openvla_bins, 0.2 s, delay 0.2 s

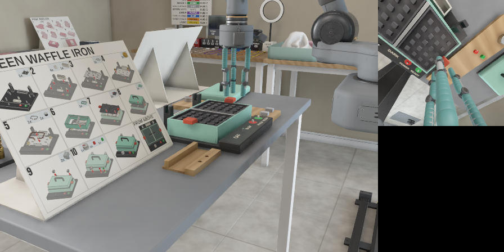R 141 -110 1180, 0 96 29, -88 -14 46, 43. Base. Camera 355, 0 -95 -31

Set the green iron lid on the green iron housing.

128 108 154 128 174 145 79 128 128 128
